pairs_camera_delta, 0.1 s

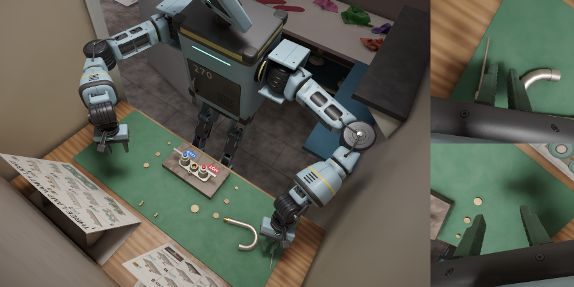R -371 24 1008, -7 58 81, -98 11 -16, 50. L 195 382 960, -19 83 52, -95 -30 12, 16. Base. Camera 1058, 7 -58 -81

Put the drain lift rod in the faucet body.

L: position x=+27 y=+18 z=+3 rotation rx=-1.9 ry=-1.2 rz=-0.9 | base forward=+0 left=+0 turn_left=+0.0
